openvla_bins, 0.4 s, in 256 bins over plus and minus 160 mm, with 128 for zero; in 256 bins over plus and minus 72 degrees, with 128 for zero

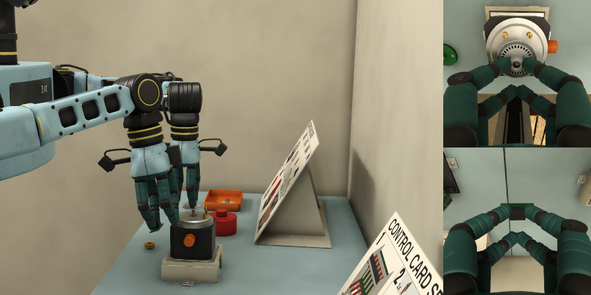R -102 123 1011, 19 97 16, 10 -18 98, 12, tips 19 -13 130, 19 15 130, -19 5 130, -19 -5 130. L -80 112 1256, -1 98 18, -10 18 -98, 11, tips 19 13 131, 19 -14 131, -19 -6 128, -19 6 128. Base. Camera 513, 1 -98 -19

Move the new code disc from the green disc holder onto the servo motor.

128 128 128 128 128 128 0 128 128 128 128 128 128 128 128 128 128 128 128 128 130 128 128 128 128 0 128 128 128 128 128 128 128 128 128 128 128 128 128 128 128
